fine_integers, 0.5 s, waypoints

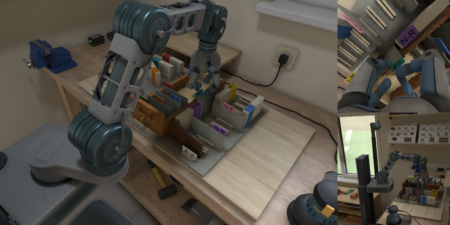R 550 -204 116, -1 0 -100, 15 99 0, 21, tips 0 -20 158, 21 0 124, 0 20 157, -21 0 124. Base. Camera -105 -494 604, 63 42 -65, 57 -82 2
54966,-20411,11615,-2322,-31270,-24,2082,0,-1990,15782,2084,0,12417,0,1992,15732,-2084,0,12418,0,0,0

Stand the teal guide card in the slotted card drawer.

54490,-23557,12231,-2331,-31284,-24,2187,0,-1983,15783,2079,0,12485,0,2005,15731,-2079,0,12485,2,0,-2
